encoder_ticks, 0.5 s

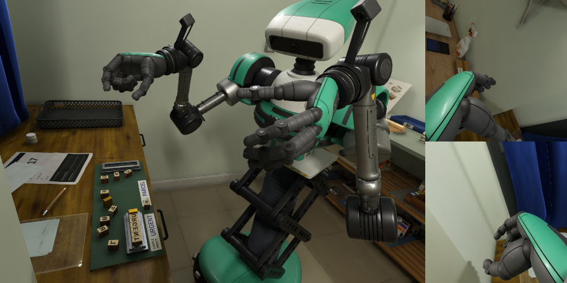R joints 61 13 -26 111 8 -83 88, 624 -53 1202, 61 62 -49, 77 -61 20, 26, tips 15 18 124, 16 74 125, 7 44 73, -10 40 65, -21 39 59. L joints 57 31 -3 122 30 -96 110, 569 236 1246, 72 -64 -26, -59 -77 25, 96, tips 15 12 123, 21 -106 124, 4 -106 125, -13 -107 122, -28 -104 102. Torso joints 235. Base. Camera 825 443 1364, -62 -65 -45, -76 64 12
2743,2194,1752,3309,2144,1106,3049,26,15,18,124,16,74,125,7,44,73,-10,40,65,-21,39,59,2694,2397,2014,3434,2394,959,3298,96,15,12,123,21,-106,124,4,-106,125,-13,-107,122,-28,-104,102,235,0,0,2048

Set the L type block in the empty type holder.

2816,2187,1528,3170,2204,1082,3059,38,15,11,124,15,82,125,6,44,74,-10,40,66,-21,39,59,2694,2397,2014,3434,2394,959,3298,96,15,12,123,21,-106,124,4,-106,125,-13,-107,122,-28,-104,102,235,0,0,2048
